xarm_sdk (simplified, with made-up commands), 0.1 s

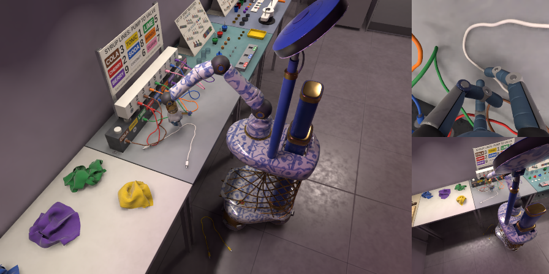R 505 126 890, -7 -25 -97, 25 93 -26, 26, tips 0 28 102, 15 9 146, -15 9 147. Base. Camera -143 1226 2169, 27 -62 -74, -92 -39 -1
arm.set_servo_cartesian([504.5, 126.5, 889.6, -165.0, -0.1, 164.9])
arm.set_gripper_position(155)
arm.move_thumb(0.0, 28.3, 102.4)
arm.move_index(14.9, 8.5, 146.5)
arm.move_middle(-15.2, 8.6, 146.6)
base.move(0.0, 0.0, 0.0)

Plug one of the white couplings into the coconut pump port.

arm.set_servo_cartesian([504.6, 125.5, 889.1, -165.0, -0.1, 164.6])
arm.set_gripper_position(156)
arm.move_thumb(0.0, 28.7, 102.9)
arm.move_index(14.8, 8.6, 146.5)
arm.move_middle(-15.2, 8.7, 146.7)
base.move(0.2, 0.0, 0.0)
